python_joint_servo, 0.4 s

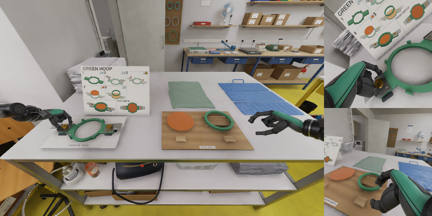R joints 81 101 -100 102 154 -29 -40, 433 -412 121, 21 58 -79, 97 0 26, 44, tips 15 17 124, 24 76 125, 6 76 125, -10 41 66, -21 39 60. L joints 68 80 -83 79 95 -38 -9, 508 516 45, 1 0 -100, -100 9 -1, 7, tips -2 -32 124, 31 -63 125, 7 -44 70, -10 -42 62, -21 -41 56. Torso joints 425. Base. Head 0 38. Camera 89 0 497, 78 0 -62, 0 -100 0
right.servo_j([1.408, 1.763, -1.748, 1.776, 2.694, -0.511, -0.698])
right.gripper.move(0.044)
right.move_thumb(0.015, 0.017, 0.124)
right.move_index(0.024, 0.076, 0.125)
right.move_middle(0.006, 0.076, 0.125)
right.move_ring(-0.010, 0.041, 0.066)
right.move_little(-0.021, 0.039, 0.060)
left.servo_j([1.188, 1.397, -1.441, 1.381, 1.650, -0.660, -0.163])
left.gripper.move(0.007)
left.move_thumb(-0.002, -0.032, 0.124)
left.move_index(0.031, -0.063, 0.125)
left.move_middle(0.007, -0.044, 0.070)
left.move_ring(-0.010, -0.042, 0.062)
left.move_little(-0.021, -0.041, 0.056)
torso.move(0.425)
base.move(0.000, 0.000, 0.000)
head.move(-0.001, 0.664)

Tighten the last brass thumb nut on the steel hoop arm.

right.servo_j([1.408, 1.761, -1.747, 1.776, 2.692, -0.510, -0.695])
right.move_thumb(0.014, 0.017, 0.124)
right.move_index(0.024, 0.077, 0.125)
right.move_ring(-0.010, 0.040, 0.066)
right.move_little(-0.021, 0.039, 0.059)
left.servo_j([1.187, 1.394, -1.441, 1.377, 1.653, -0.660, -0.166])
left.gripper.move(0.013)
left.move_thumb(0.016, -0.030, 0.123)
left.move_index(0.016, -0.064, 0.124)
left.move_ring(-0.010, -0.042, 0.061)
